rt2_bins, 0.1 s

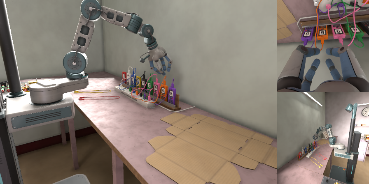R 694 -111 217, 50 -6 -86, 69 63 35, 32, tips 0 -25 158, 26 0 157, 0 26 158, -26 0 157. Base. Camera -42 -921 416, 54 79 -30, 83 -56 1

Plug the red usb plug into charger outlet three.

0 128 128 130 129 131 128 203 128 128 128 128 128 128 128 128 128 128 128 128 128 128 128
